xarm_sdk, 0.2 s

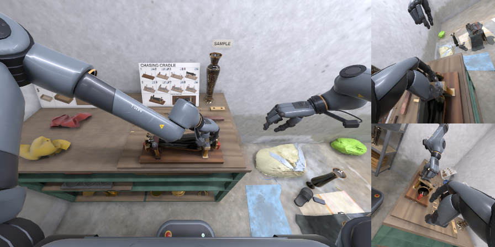R 464 -351 222, 5 24 -97, 17 95 24, 20, tips 17 21 124, 26 72 125, 6 44 75, -13 41 66. L 438 -92 161, -1 0 -100, -50 87 1, 12, tips 26 -26 124, 25 -64 125, 6 -45 63, -13 -42 57. Base. Head 0 47. Camera 131 1 603, 68 0 -73, 0 -100 0
right.set_servo_cartesian([464.1, -351.2, 221.5, 165.9, 0.3, 169.6])
right.set_gripper_position(179)
right.move_thumb(16.9, 21.0, 123.9)
right.move_index(25.8, 71.7, 125.0)
right.move_middle(5.6, 43.6, 74.9)
right.move_ring(-13.2, 40.7, 66.2)
left.set_servo_cartesian([438.3, -92.1, 161.0, 179.5, -0.4, -150.0])
left.set_gripper_position(104)
left.move_thumb(25.6, -26.2, 123.7)
left.move_index(25.0, -64.0, 124.7)
left.move_middle(5.6, -45.0, 63.4)
left.move_ring(-13.5, -42.2, 57.0)
base.move(0.0, 0.0, 0.0)
head.move(0.1, 47.1)

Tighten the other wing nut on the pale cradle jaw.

right.set_servo_cartesian([463.3, -351.8, 221.8, 165.9, 0.4, 169.6])
right.set_gripper_position(178)
right.move_thumb(16.8, 21.1, 123.9)
right.move_index(26.0, 72.4, 124.7)
right.move_middle(5.6, 43.7, 74.4)
right.move_ring(-13.2, 40.7, 66.3)
left.set_servo_cartesian([437.4, -92.2, 160.9, 179.5, -0.4, -148.3])
left.set_gripper_position(0)
left.move_thumb(18.1, -38.1, 120.7)
left.move_index(24.1, -54.2, 121.8)
left.move_middle(5.6, -45.0, 63.3)
left.move_ring(-13.3, -41.5, 57.5)
